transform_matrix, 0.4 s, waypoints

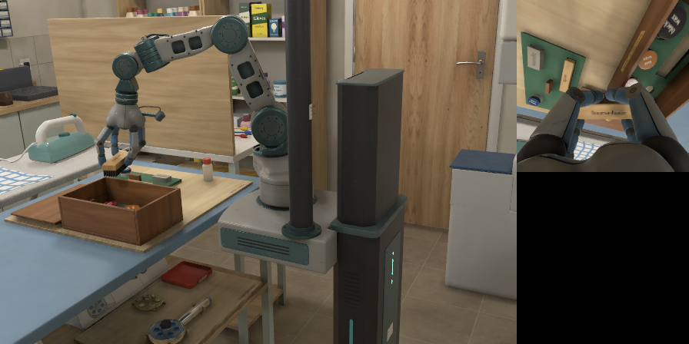R 533 76 152, 14 6 -99, 37 92 10, 59, tips 0 -13 158, 19 0 157, 0 66 158, -65 0 157. Base. Camera -558 1188 584, 48 -82 -31, -87 -49 -4
matrix: -0.919 0.370 0.135 0.533 0.380 0.923 0.056 0.076 -0.104 0.103 -0.989 0.152; gripper: 0.059; thumb: 0.000 -0.013 0.158; index: 0.019 0.000 0.157; middle: 0.000 0.066 0.158; ring: -0.065 0.000 0.157
base: 0.000 0.000 0.000

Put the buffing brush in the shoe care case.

matrix: -0.992 -0.083 0.093 0.490 -0.073 0.991 0.113 0.130 -0.102 0.106 -0.989 0.153; gripper: 0.044; thumb: 0.000 -0.007 0.155; middle: 0.000 0.060 0.158; ring: -0.058 0.000 0.157
